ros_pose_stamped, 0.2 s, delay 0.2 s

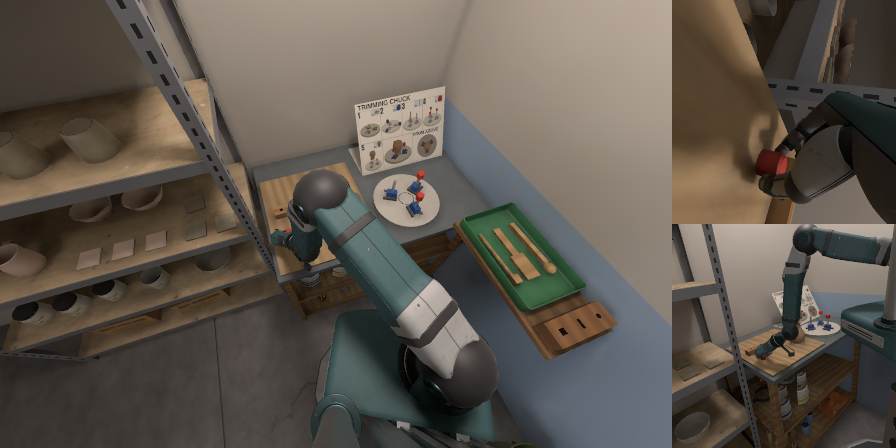R 445 450 32, 72 6 -70, -9 100 0, 14, tips 15 25 125, 15 64 126, 6 44 74. Camera 8 185 869, 52 9 -85, 17 -99 0
pose: {position: {x: 0.4446, y: 0.4501, z: 0.0324}, orientation: {x: -0.043, y: 0.920, z: 0.016, w: 0.390}}
gripper: {position: 0.0142}
thumb: {thumb_x: 0.0151, thumb_y: 0.0248, thumb_z: 0.1247}
index: {index_x: 0.0149, index_y: 0.0641, index_z: 0.1264}
middle: {middle_x: 0.0064, middle_y: 0.0437, middle_z: 0.0740}

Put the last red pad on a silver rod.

pose: {position: {x: 0.4455, y: 0.4484, z: 0.0451}, orientation: {x: -0.043, y: 0.920, z: 0.016, w: 0.390}}
gripper: {position: 0.0000}
thumb: {thumb_x: 0.0160, thumb_y: 0.0336, thumb_z: 0.1227}
index: {index_x: 0.0166, index_y: 0.0558, index_z: 0.1235}
middle: {middle_x: 0.0064, middle_y: 0.0437, middle_z: 0.0710}
